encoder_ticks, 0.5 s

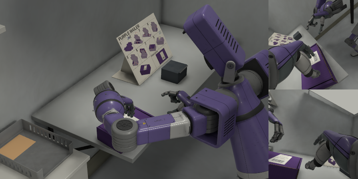R joints 73 34 -99 141 -58 -98 99, 411 -9 156, 80 30 -52, 58 -18 80, 49, tips 15 3 125, 15 90 125, 7 44 74, -10 40 66. L joints 118 65 -87 101 120 -68 -57, 473 209 160, 0 -2 -100, -4 100 -2, 56, tips 15 -11 124, 21 -83 125, 4 -82 125, -13 -83 122. Torso joints 374. Base. Camera -556 1284 1273, 56 -62 -54, -74 -67 0
2882,2436,917,3649,1394,935,3179,49,15,3,125,15,90,125,7,44,74,-10,40,66,3386,2790,1061,3202,3416,1274,1395,56,15,-11,124,21,-83,125,4,-82,125,-13,-83,122,374,0,0,2048

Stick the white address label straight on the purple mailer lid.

2881,2437,917,3649,1393,935,3180,49,15,3,125,15,91,125,7,44,74,-10,40,65,3391,2838,1088,3178,3442,1208,1348,67,15,-6,124,21,-88,125,4,-89,125,-13,-88,122,374,0,0,2048
